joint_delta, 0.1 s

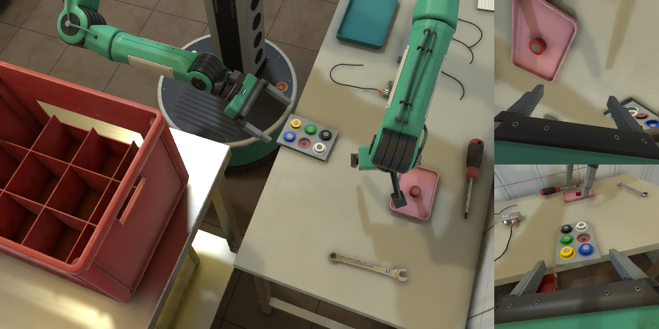R joints 56 -13 -91 82 -130 29 6, 372 422 36, -3 90 -44, 100 3 1, 110. L joints -30 95 12 83 99 -94 19, 386 697 64, -36 -7 -93, 41 -90 -10, 110. Torso joints 583. Camera 925 712 1041, -36 -26 -89, -47 88 -7

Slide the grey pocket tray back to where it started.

R508542519570492532518500 L580407522557422437633500
